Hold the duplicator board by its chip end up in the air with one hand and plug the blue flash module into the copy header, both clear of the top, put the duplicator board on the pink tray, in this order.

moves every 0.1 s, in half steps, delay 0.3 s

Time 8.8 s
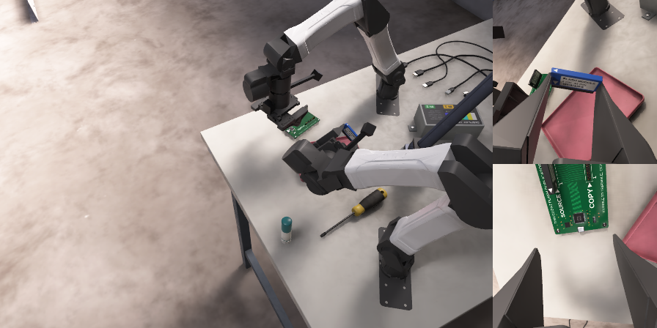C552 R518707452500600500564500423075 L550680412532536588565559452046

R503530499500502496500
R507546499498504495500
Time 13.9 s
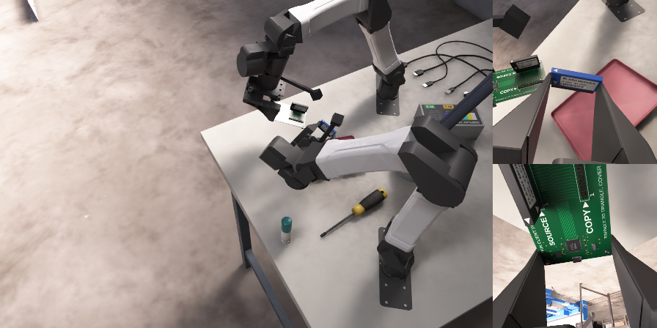C552 R504694448473596507475500403069 L535682418530539587575546453046

R478492500497524507500 L441512519493494491500
R487500501499516504500 L461508512496496494500
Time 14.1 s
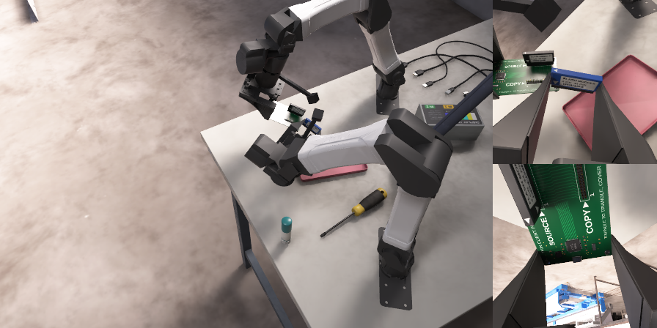C552 R502693448471595510463498407069 L527683422529541586579541454046

hold
R494504504502504501500 L494504500499498497500
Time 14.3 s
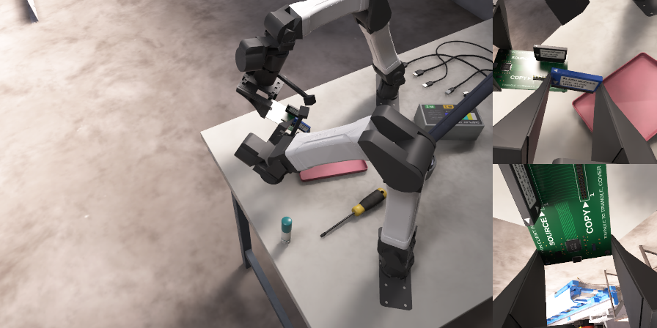C552 R500691448469594511455495411069 L521685424529542586581537455046

hold
hold
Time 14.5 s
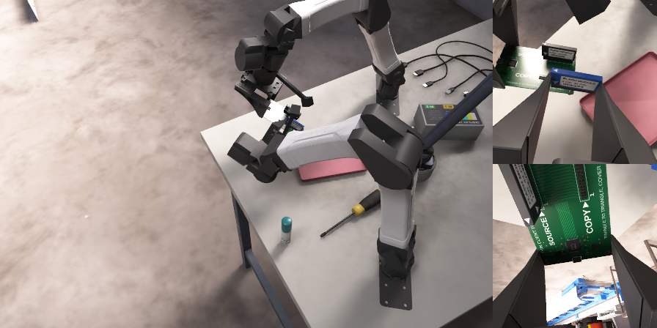C552 R500691447468594511451494413069 L518685425529542586582536455046

L493508512
L490512526
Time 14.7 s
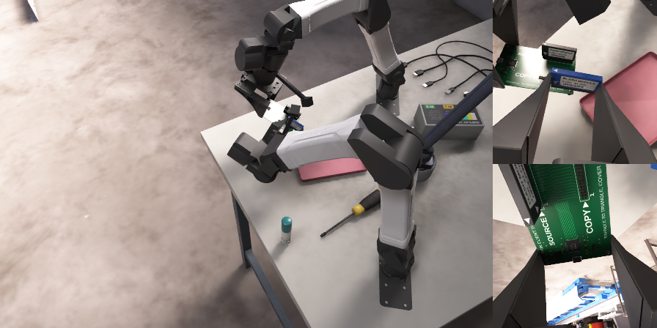C552 R499691447468594512451494413069 L518685425529542586582535455046

L487516533
L489514539
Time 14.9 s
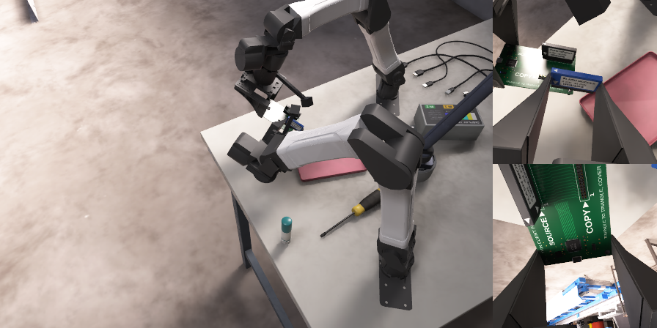C552 R499691447468594512451494413069 L518685425529542586582535455046

L491514538502500501500
L491512533
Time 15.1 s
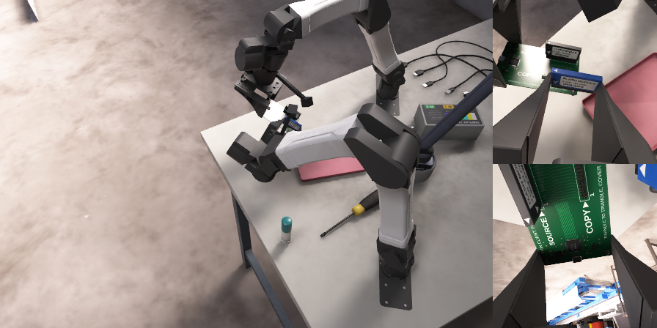C552 R499691447468594512451494413069 L517686427528542586583534456046

L492510525
L493510519
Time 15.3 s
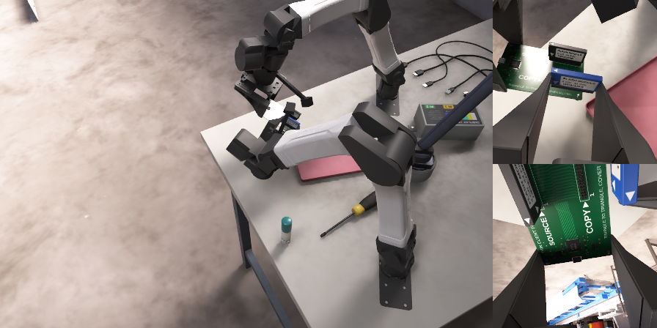C552 R499691447468594512451494413069 L516688431529542586583534456046

L492508514500498500500
L493506512
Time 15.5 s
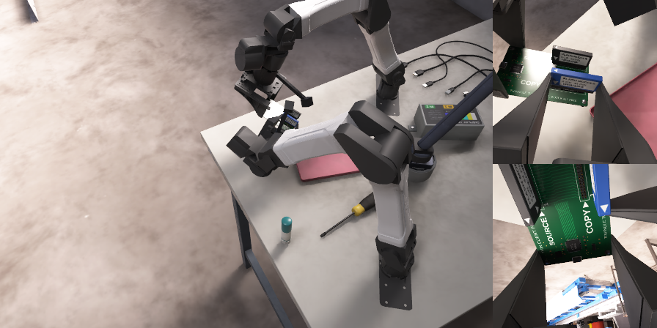C552 R499691447468594512451494413069 L516689433529541587583535456046

hold
hold
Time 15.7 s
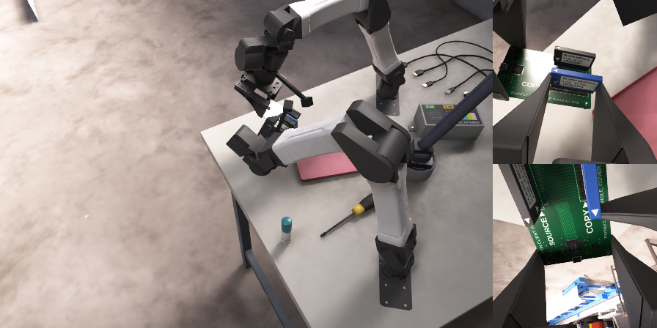C552 R499691447468594512451494413069 L515689434528541587583535456046

hold
R497504501501502498500 L500506504498500499500
